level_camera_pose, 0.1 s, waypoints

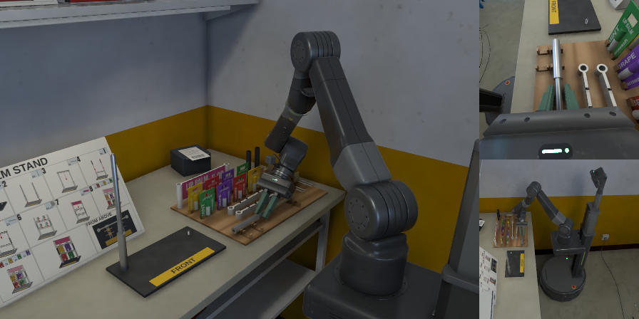R 77 681 1212, -46 71 -53, -76 0 65, 20. Base. Camera 708, 0 38 92, 100 -1 0
R519670553454571447424500565020 B500500500

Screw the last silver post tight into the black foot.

R519670553453571447425500566000
